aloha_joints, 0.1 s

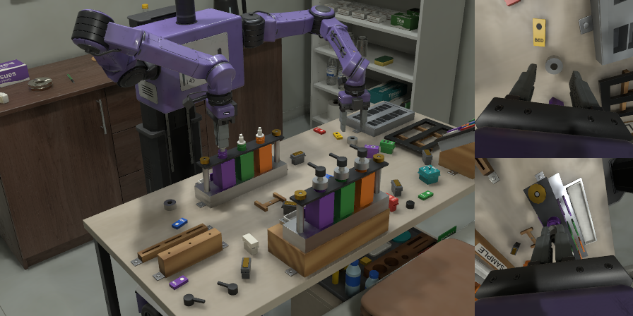R joints 142 39 43 127 -41 -74 13, 385 -148 177, 0 -1 -100, -95 30 0, 12. L joints 83 82 84 114 -68 -94 28, 430 376 62, 0 0 -100, 55 84 0, 58. Torso joints 736. Base. Camera 1576 -1066 926, -68 56 -47, 65 76 -5
[1.441, 1.430, 1.473, 1.993, -1.192, -1.641, 0.487, 0.61, 2.477, 0.675, 0.757, 2.221, -0.711, -1.296, 0.232, 0.12, 0.736, 0.000, 0.000, 0.000]

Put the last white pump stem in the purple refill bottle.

[1.442, 1.431, 1.474, 1.993, -1.190, -1.643, 0.486, 0.61, 2.458, 0.671, 0.751, 2.224, -0.744, -1.271, 0.238, 0.00, 0.736, 0.000, 0.000, 0.000]
